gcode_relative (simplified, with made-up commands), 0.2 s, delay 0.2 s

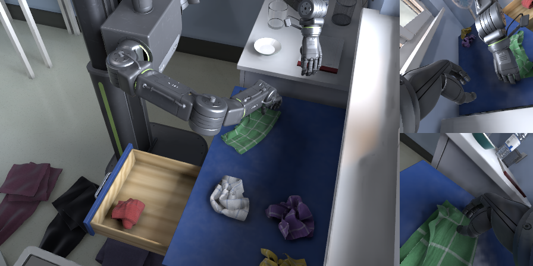R 486 46 123, 0 0 -100, 20 98 0, 28, tips 13 19 104, 18 60 106, 3 59 106, -11 60 102, -24 62 92. L 586 112 293, 0 0 -100, -31 95 0, 28, tips 13 -19 105, 18 -60 105, 3 -60 105, -11 -60 103, -23 -62 92. Base. Camera 606 -992 1217, -23 60 -77, 95 32 -3

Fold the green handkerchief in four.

T1 G91 G1 X0.0 Y0.0 Z0.0 A0.0 B0.0 C0.0 S27.3
T1 M100 (thumb) -0.1 1.6 -0.9
T1 M100 (index) 0.0 -2.5 0.0
T1 M100 (middle) 0.0 -1.4 -0.6
T1 M100 (ring) 0.0 -2.0 0.0
T2 G91 G1 X0.0 Y0.0 Z0.0 A0.0 B0.0 C0.0 S29.0
